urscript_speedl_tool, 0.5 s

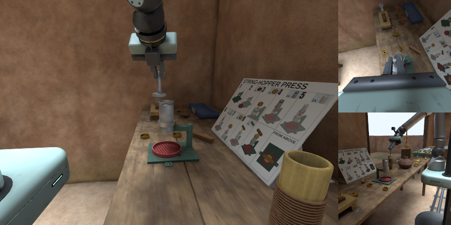R -31 2 480, 6 67 74, 100 0 -8, 11. Base. Camera 1052, 0 25 97, 100 1 0

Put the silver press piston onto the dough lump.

speedl(in_tool([0.035, 0.027, 0.071, 0.00, 0.00, 0.00]), a=5)
rq_move(255)
set_base([0.000, 0.000, 0.000])
